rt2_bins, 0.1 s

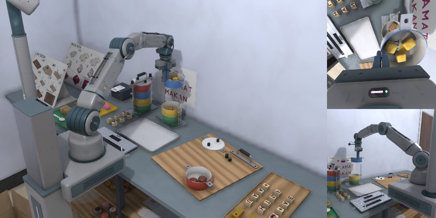R 705 133 302, 0 0 -100, 97 -24 0, 2. Base. Camera -634 -1107 1091, 64 60 -47, 69 -73 1

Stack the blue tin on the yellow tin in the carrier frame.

0 130 133 124 128 128 128 254 128 128 128
